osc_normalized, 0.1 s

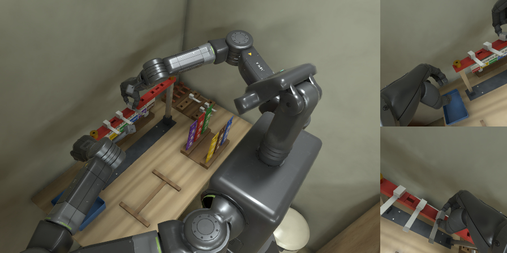R 541 -105 318, -3 3 -100, 100 0 -3, 8, tips 15 31 124, 15 62 126, 7 45 63, -10 42 56, -22 41 51. L 459 147 323, 14 -17 -98, -99 -1 -14, 31, tips 15 -23 125, 24 -70 125, 6 -70 125, -10 -40 66, -22 -39 59. Base. Camera -45 472 1127, 32 -59 -74, -80 -59 11

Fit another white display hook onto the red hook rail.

[0.000, 0.000, 0.000, 0.000, 0.000, 0.000, 1.00, 0.000, 0.000, 0.000, 0.000, 0.000, 0.000, 0.000, 0.000, 0.000, 0.000, 0.000, 0.000, 0.000, 0.000, 0.000, 0.000, 0.000, 0.000, 0.000, 0.000, 0.000, 0.35, 0.000, 0.000, 0.000, 0.000, 0.000, 0.000, 0.000, 0.000, 0.000, 0.000, 0.000, 0.000, 0.000, 0.000, 0.000, 0.000, 0.000, 0.000]
